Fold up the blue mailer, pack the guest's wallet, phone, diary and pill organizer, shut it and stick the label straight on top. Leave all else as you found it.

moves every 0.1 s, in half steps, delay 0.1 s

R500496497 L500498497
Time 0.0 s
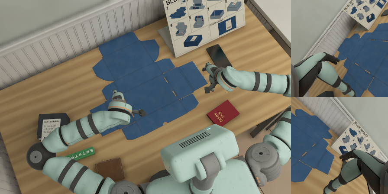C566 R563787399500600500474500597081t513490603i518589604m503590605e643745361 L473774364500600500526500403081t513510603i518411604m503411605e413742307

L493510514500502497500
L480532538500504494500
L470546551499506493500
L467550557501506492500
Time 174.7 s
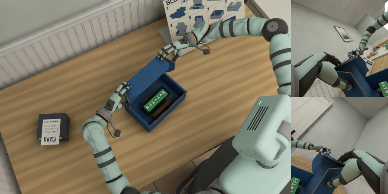C566 R519777418443564448436426480064t513503605i518576606m504583606e620736423 L478776378553564556478574436063t512498606i518425606m504419605e482791278

R490470519526484478500t500501500i500501500m500498500 L481470508481516527500t501498500m500502500
Rt500493499i500506500m500499500 L491484502492506512500t500506499i500494500m500499500
Ri500506499
Li500496499
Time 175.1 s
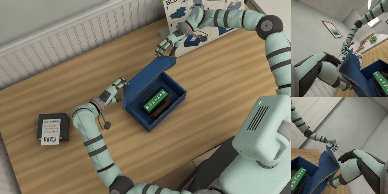C566 R518773422456577454430438463065t513502605i518579606m504581606e611727419 L474772379547577543462562431065t513498605i518421606m504420606e477777286

hold
L503498497500500500500
hold
hold
R502498499
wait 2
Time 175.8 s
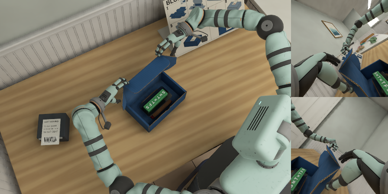C566 R518773422456577454430438464071t513498605i518581605m504581606e611727419 L474772379547577543462562431071t512502605i518419605m504419606e477777286

R500496497500502497500 L502498499499498498500
R499498498492512488500 L498498501488488492500
R496500498485524479500 L498500504477476485500
R498504494481530477500 L503504500476470481500e491494474
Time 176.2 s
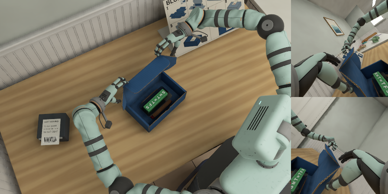C566 R517773422458578453424442471071t513498605i518581605m504581606e611726419 L474773379548578541469558425071t512502605i518419605m504419606e476776285

R502506490479532481500 L509508498482468479500
R504508486477534491500 L513510497491466477500
R504510483477534501500 L517512496501464476500
R503510482478534511500 L517512496510464478500
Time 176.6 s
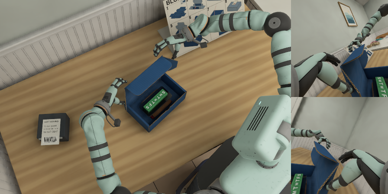C566 R517775420454574451415448501071t512497604i518581605m504581606e616723419 L475775379550574544499552414071t512503605i518419605m504419606e475777277

R503510482480536517500 L519510497517466480500t501500500
R502510480483534523500e552584521 L520510499523466483500
R503510482489528527500e545596517 L520510499527470488500t501499500
R510510484499512530500t501501500e529580509 L521510490530488498500
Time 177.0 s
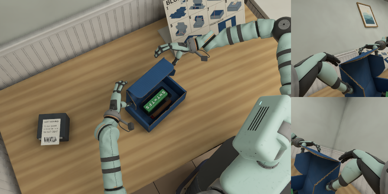C566 R516777416433559456426439530072t512497604i518581605m504581606e628735423 L479777380545560566529561426072t512504604i518419605m504419606e478786266

R517512483506496529500 L521510485529506507500
R517510480510490531500t501501500 L519512482529512509500t501499500
R519508479512488529500 L520512480527514511500
R520510478512484529500 L522512479527514511500t502500500
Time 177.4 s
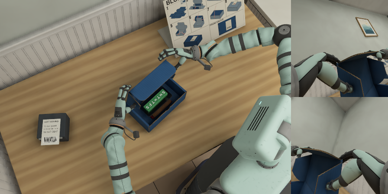C566 R520779413423546457440424525070t512498604i518581605m504581606e633747424 L483779376545546576524576440070t512502604i518419605m504419606e487800264

R522512476510482528500t502500501 L523512478527516511500t502501500
R523516475511482522500 L523516478524518513500
R522520473513480515500 L526518478517520514500
R515520471516482500500 L527520482502518514500t502501500
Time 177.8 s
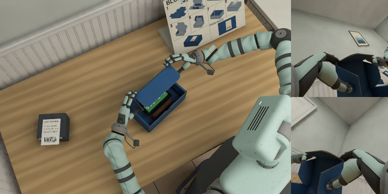C566 R524782409421537451452413513071t512498605i518582605m504581606e633753424 L487782372550537578512587451071t512502604i518418605m504419606e498811267

R511520473515486484500i500499501 L527520488486516517500i500501501
R508518475515488477500t503500500 L523518491477514517500
R505518478515490474500 L520518493473510515500
R506520482512494471500i500498501 L518522493473506512500
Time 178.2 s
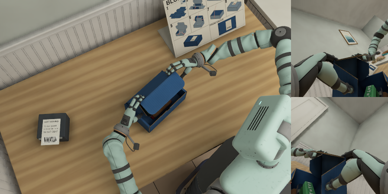C566 R527788403430549447444417497072t512497605i518583605m504581606e632750425 L492787369554549569495583444072t513503604i518418605m504419606e495808265

R508522485508498472500 L514522491474502509500
R507512489504500483500t502501499i500497500 L509512492483500504500i500502500
L505502496
Lt502499501
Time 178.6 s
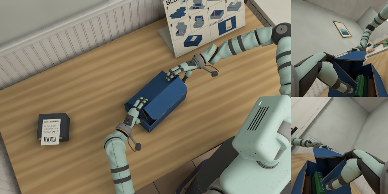C566 R528793400442564450431429490072t514497604i517582606m504581606e631745424 L495793368552564557489571431073t513504604i518418605m504419606e489803261

Rt500502500i501497500 Lt502498501i500503500
R503498497499502496500t500500501i501499501m500502500 L503496497497498500500t502501500i500499500m500497499
R512496495496508477500t500497501i500502501m500505500 L504496489476492497500t502504500i500497501m500495500
R520494496494514455500t500496501i500503501 L504494481455486493500i500496500
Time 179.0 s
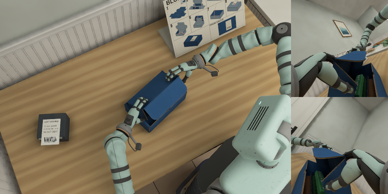C566 R528793400442564450429430491073t514496604i518582605m504581606e631744424 L495793368551564557489570430073t513504605i518418605m504418605e489802261

R519492494489522449500i500502500 L504490481450478490500t500503500i500497500m500497500
R513490494487528451500t499499499 L503490485450472487500t498501500
R508490494487530451500t499500500i499499500 L505490490453468488500
R505490493488534452500 L506488495454466489500i499502501
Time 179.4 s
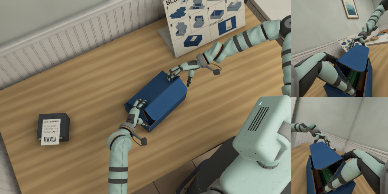C566 R533792399462579451408463512081t513493604i519587605m504587606e633730422 L496792363549579536510536407081t514508604i518412605m504413605e478785255

R501490492492536454500 L509488498455464491500
R499490490497538456500m499499500 L510490499456462495500
R497494487502542462500 L513492502460456500500m500501500
R494498484508546467500 L516496507467452507500m499502500
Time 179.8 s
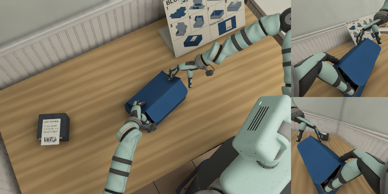C566 R533791398476586455409496541080t513493604i518583606m504587605e625712416 L497791363545587522538504408081t513508604i517414605m504412605e472768259

R493502480515550474500i500504499 L519500510476448515500i501500500
R492504481518548484500 L519502510486450517500m499503501
R494502487513530494500m499498500 L514500507495470512500
L506498500498490504500m499503501
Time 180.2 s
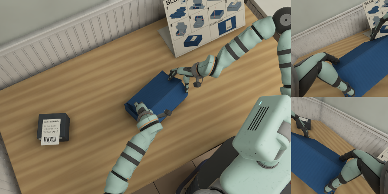C566 R531792396478594472429504570081t513493604i518586605m504588605e617709413 L500792365528594522569497427081t513508604i518414605m503413605e470760271

Ri500499500
R502498496500500500500i500499500m500497500
hold
hold
